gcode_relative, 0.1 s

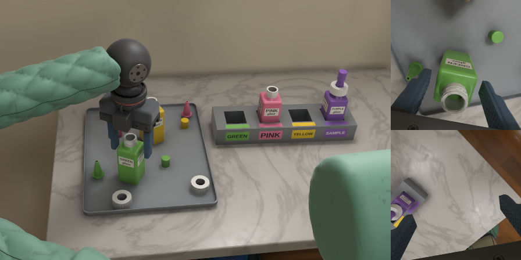R 760 -235 282, 0 0 -100, -34 -94 0, 110. L 546 397 92, 0 0 -100, -24 -97 0, 64. Camera -261 214 829, 77 5 -64, 10 -99 4

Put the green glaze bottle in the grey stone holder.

T2 G91 G1 X0.0 Y0.0 Z0.0 A0.0 B0.0 C0.0 S42.1
